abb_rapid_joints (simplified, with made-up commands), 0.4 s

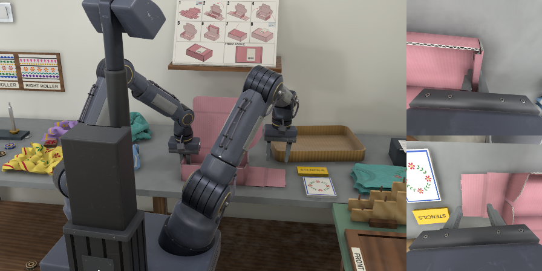R joints 11 26 -6 84 -15 67 -21, 484 -371 84, -1 6 -100, -17 98 6, 56. L joints -46 46 -16 95 -15 44 47, 461 -35 25, 17 0 -99, -5 100 -1, 9. Torso joints 388. Base. Camera -1016 -443 801, 90 21 -39, 22 -98 -1
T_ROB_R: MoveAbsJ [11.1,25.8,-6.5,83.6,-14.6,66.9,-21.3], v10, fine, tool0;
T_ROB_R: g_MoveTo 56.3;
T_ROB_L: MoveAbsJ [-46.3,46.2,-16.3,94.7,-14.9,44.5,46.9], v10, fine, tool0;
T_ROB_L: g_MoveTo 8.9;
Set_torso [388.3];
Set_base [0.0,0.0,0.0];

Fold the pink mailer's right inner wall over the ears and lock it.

T_ROB_R: MoveAbsJ [11.9,26.8,-8.6,82.5,-12.5,66.3,-13.7], v40, fine, tool0;
T_ROB_L: MoveAbsJ [-45.8,46.6,-16.2,94.7,-14.6,44.6,46.7], v10, fine, tool0;
T_ROB_L: g_MoveTo 0.0;
Set_base [0.0,-0.1,0.0];
